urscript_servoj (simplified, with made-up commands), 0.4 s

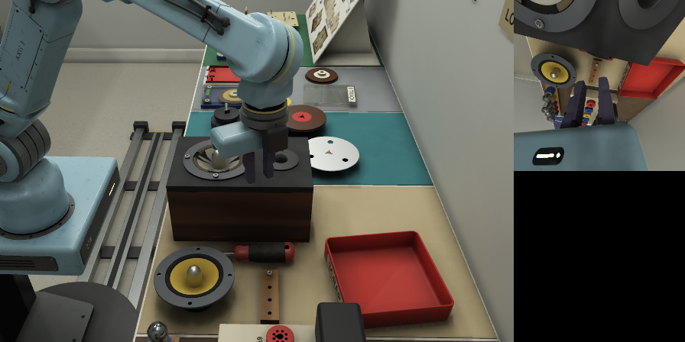R joints 13 26 -10 85 -19 82 15, 556 -177 175, 1 -1 -100, 88 47 0, 20. Torso joints 381. Base. Camera 570 -805 641, -3 80 -60, 100 4 -1
servoj([0.2230, 0.4452, -0.1723, 1.4851, -0.3381, 1.4303, 0.2659])
rq_move(185)
set_torso([0.381])
set_base([0.000, 0.000, 0.0000])

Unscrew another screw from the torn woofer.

servoj([0.0121, 0.3918, -0.3348, 1.5894, -0.2682, 1.3919, 1.0628])
